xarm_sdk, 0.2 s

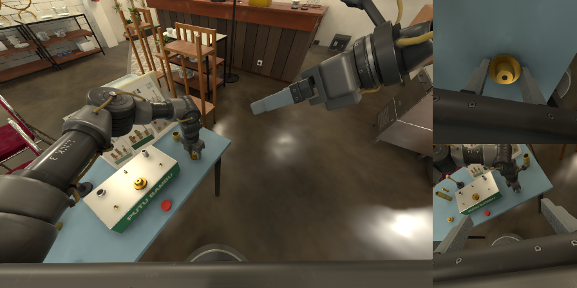R 383 -118 480, 45 58 -68, 68 -71 -16, 110. L 590 107 16, 0 0 -100, -60 -80 0, 48. Base. Camera 127 -1 647, 65 0 -76, -1 -100 0
right.set_servo_cartesian([382.6, -117.7, 480.3, -166.9, -45.5, 34.2])
right.set_gripper_position(850)
left.set_servo_cartesian([589.9, 106.5, 16.4, -180.0, 0.1, -36.6])
left.set_gripper_position(368)
base.move(0.0, 0.0, 0.0)

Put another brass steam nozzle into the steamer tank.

right.set_servo_cartesian([382.7, -117.4, 480.3, -166.9, -45.5, 34.2])
left.set_servo_cartesian([589.9, 106.5, 16.2, -180.0, 0.1, -36.6])
left.set_gripper_position(31)
base.move(0.1, 0.0, 0.0)
